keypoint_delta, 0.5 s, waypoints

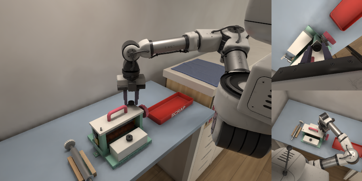R -19 404 600, -1 100 0, 99 1 14, 34. Base. Camera 555, 0 50 87, 100 0 0

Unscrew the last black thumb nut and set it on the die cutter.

R500500500538501521462500480 B500500500
